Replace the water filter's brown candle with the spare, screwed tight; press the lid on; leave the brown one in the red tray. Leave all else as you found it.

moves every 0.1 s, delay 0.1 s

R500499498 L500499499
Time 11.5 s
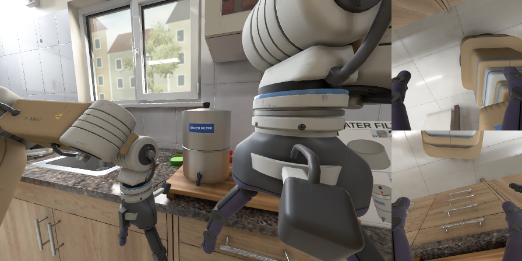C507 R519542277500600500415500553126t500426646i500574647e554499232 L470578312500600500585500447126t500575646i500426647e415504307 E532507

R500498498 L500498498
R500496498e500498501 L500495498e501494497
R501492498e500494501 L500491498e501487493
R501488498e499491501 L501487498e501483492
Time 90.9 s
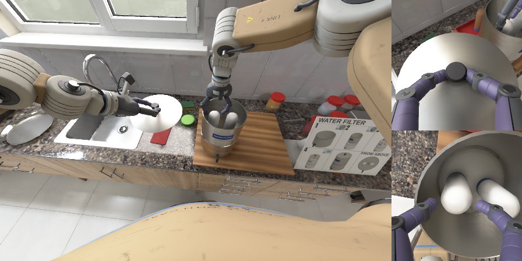C555 R521604347500600500596500526053t500465646i500535647e557513308 L462585335547567557577500436020t500518645i500482645e380546276 E493554

R502508499500443500500t500505499i500492499
R502508499500448500500t500505500i500495500
R501505498500467500500i500495500
R501501498500493501500t500501500
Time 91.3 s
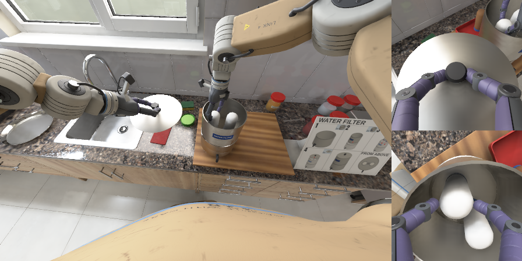C555 R521608347500600500551500586046t500468646i500531646e555512307 L462585335547567557577500436020t500518645i500482645e380546276 E493554

R501500498500522501500t500513497i500479494
R502501498500544500500t500524492i500463485
R502501498500554500500t500529489i500457480
R501501498500556500500t500526490i500461483
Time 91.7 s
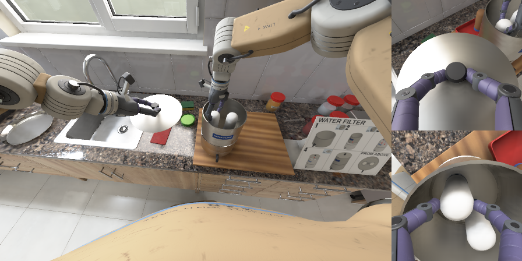C555 R521608347500600500579500561042t500470645i500529646e556515308 L462585335547567557577500436020t500518645i500482645e380546276 E493554

R501501498500558500500t500525492i500463485
R501501498500558500500t500523493i500465487
R501501498500558500500t500522493i500466487
R501501498500558500500t500521494i500467488
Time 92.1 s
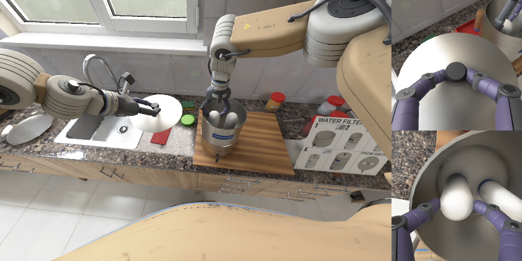C555 R521608347500600500598500482042t500471645i500529646e558520310 L462585335547567557577500436020t500518645i500482645e380546276 E493554

R501501497500557500500t500520494i500468489e499509502
R501501497500557500500t500519494i500469489e498505501
R501501498500557500500i500470490e497503500
R501501498500558500500t500519495e496501499
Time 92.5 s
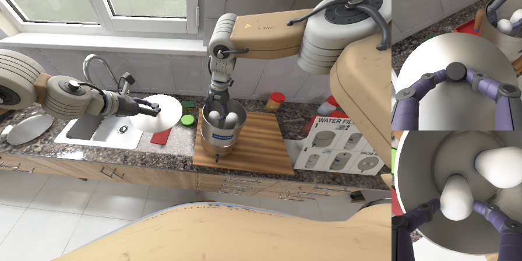C555 R521608347500600500554500416042t500471645i500529646e558522310 L462585335547567557577500436020t500518645i500482645e380546276 E493554

R501501498500559500500
R501501498500558500500e497503500
R501501498500558500500e497502500
R501501498500554500500t500514496i500478493e497502500
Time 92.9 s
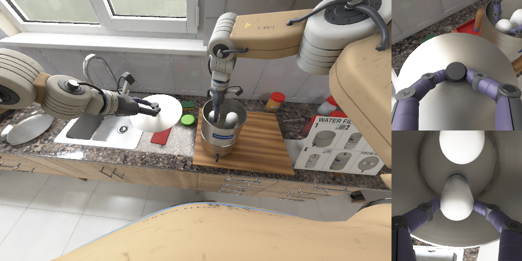C555 R521608347500600500472500404042t500470645i500529646e558522310 L462585335547567557577500436020t500518645i500482645e380546277 E493554

R501501498500533500500t500505499i500492499
R501500498500508500500t500499500i500501500
R501495499500479500500t500497500i500503500
R501490499500458500500t500497500i500504500
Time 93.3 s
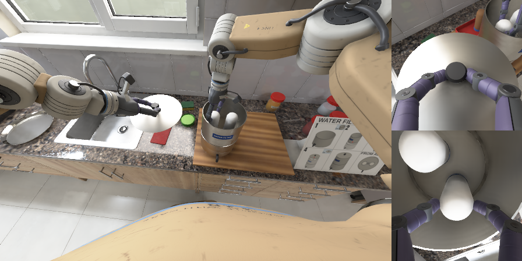C555 R521608347501600500443500418046t500469646i500531646e558521310 L462585335547567557577500436020t500518645i500482645e380546276 E493554

R501488498500448500500
R502490497500445500500t500498500
R502494497500444500500
R502497498500444500500i500501500
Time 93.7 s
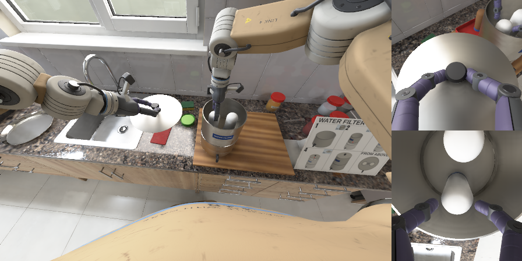C555 R521604347501600500516500401051t500466645i500534646e557514308 L462585335547567557577500436020t500518645i500482645e380546276 E493554

R501498499500443500500t500499501e496499499
R501499498499443500500
R502499498500443500500e499503501
R502499498500444501500
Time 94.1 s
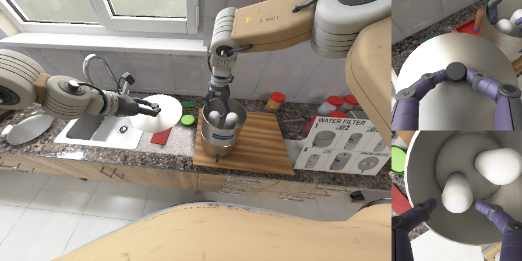C555 R521604347501600500584499446053t500465646i500534646e557513308 L462585335547567557577500436020t500518645i500482645e380546276 E493554

R502499498500443501500e499503501
R501499499500444500500e497503500
R502502499500444500500e497505501
R501504499500444500500t500501500i500500501
